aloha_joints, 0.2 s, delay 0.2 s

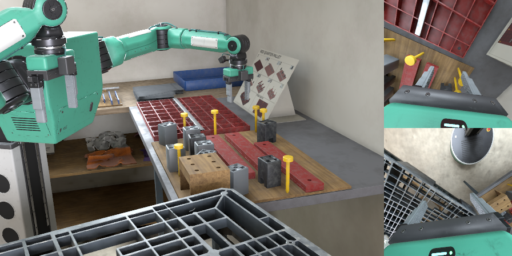R joints 121 84 -83 132 -60 115 -125, 327 -385 337, 0 0 -100, 0 100 0, 110. L joints 107 76 -108 98 94 -87 -24, 538 519 150, -1 0 -100, 71 71 0, 70. Torso joints 640. Base. Camera 888 -1210 576, -29 91 -29, 96 29 -4
[1.859, 1.321, -1.892, 1.703, 1.636, -1.525, -0.418, 0.63, 2.107, 1.474, -1.444, 2.311, -1.053, 2.004, -2.184, 1.00, 0.640, 0.000, 0.000, 0.000]

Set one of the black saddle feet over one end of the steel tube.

[1.795, 1.089, -1.842, 1.534, 1.680, -1.500, -0.283, 0.63, 2.107, 1.475, -1.444, 2.312, -1.052, 2.004, -2.184, 1.00, 0.640, 0.000, 0.000, 0.000]
